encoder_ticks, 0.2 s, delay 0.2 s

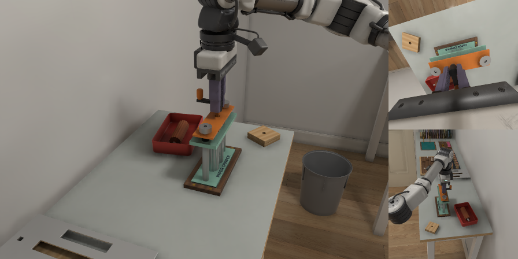R joints 30 103 -78 93 -76 101 -123, 735 164 157, 0 0 -100, -15 99 0, 18. Torso joints 531. Base. Camera 449 726 451, 46 -74 -49, -86 -51 -2
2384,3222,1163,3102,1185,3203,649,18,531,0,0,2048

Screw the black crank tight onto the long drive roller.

2386,3216,1158,3107,1179,3197,645,0,531,0,0,2048
